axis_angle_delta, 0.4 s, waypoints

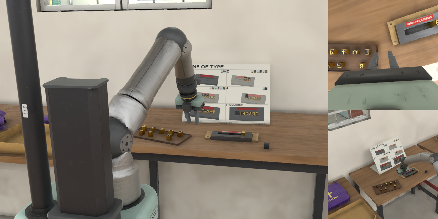R 737 -91 88, 33 -7 -94, -21 -98 0, 28. Base. Camera -883 -385 608, 93 24 -27, 24 -97 -3

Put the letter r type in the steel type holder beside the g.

position: -2.2 9.5 -1.7; rotation: -0.01 0.00 -1.00 4.8
base: 0.0 0.0 0.0
